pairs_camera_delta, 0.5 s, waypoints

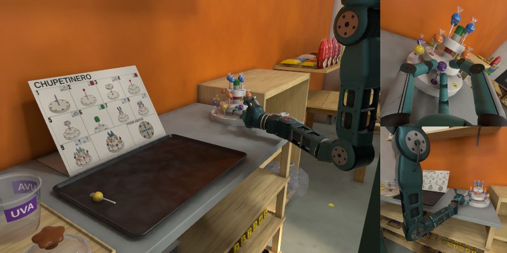R 223 -78 1250, -24 -38 89, 97 -8 23, 28, tips 0 -23 153, 19 11 152, -19 11 153. Base. Camera 1237, -1 -94 -33

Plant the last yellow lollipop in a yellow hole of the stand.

position x=-69 y=+22 z=-54 rotation rx=-6.4 ry=-9.5 rz=-9.3 grip=-1 thumb thumb_x=+0 thumb_y=+0 thumb_z=+0 index index_x=+0 index_y=+0 index_z=+0 middle middle_x=+0 middle_y=+0 middle_z=+0 | base forward=+0 left=+0 turn_left=+0.0
